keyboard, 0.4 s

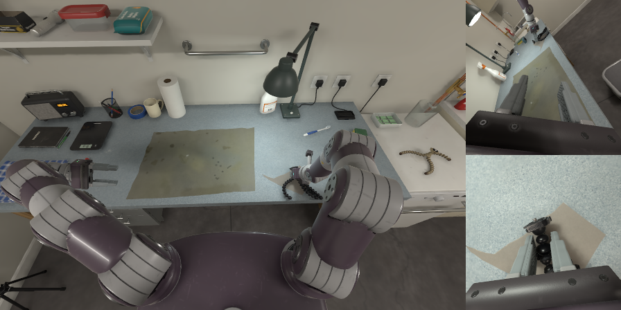R 308 816 469, -4 88 48, 100 3 2, 26. L -440 619 348, 94 32 11, -19 77 -61, 50. Camera 848, 0 81 58, 100 0 0

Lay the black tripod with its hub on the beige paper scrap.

R> f7 w1 x26
